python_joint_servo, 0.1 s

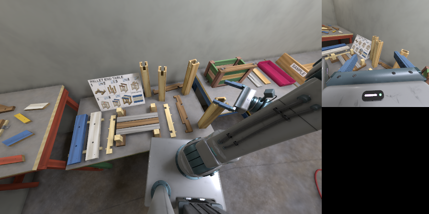R joints 66 15 4 135 62 96 13, 344 -122 446, 57 81 -12, 81 -53 25, 110. Torso joints 510. Base. Camera -7 153 847, 53 3 -85, 5 -100 0
arm.servo_j([1.155, 0.256, 0.068, 2.359, 1.085, 1.679, 0.219])
arm.gripper.move(0.110)
torso.move(0.510)
base.move(0.000, 0.000, 0.000)

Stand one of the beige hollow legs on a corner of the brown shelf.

arm.servo_j([1.159, 0.236, 0.071, 2.353, 1.088, 1.691, 0.242])
torso.move(0.483)
base.move(0.000, 0.000, 0.001)
